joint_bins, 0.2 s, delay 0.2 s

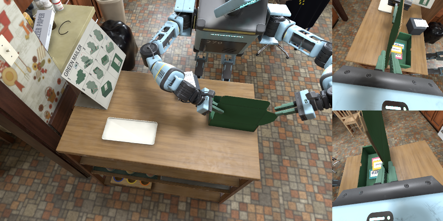R joints 118 27 -78 74 127 -60 -53, 614 -10 1020, 0 83 -56, 100 1 2, 6. L joints 133 42 -88 61 140 -82 -67, 628 218 1089, 2 -77 -63, -100 -1 -2, 14. Torso joints 360. Base. Camera 1161 -164 1879, -51 -9 -86, -15 99 -2

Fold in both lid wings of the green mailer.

128 128 128 128 128 128 128 0 113 137 134 141 127 138 122 71 128 128 128 128
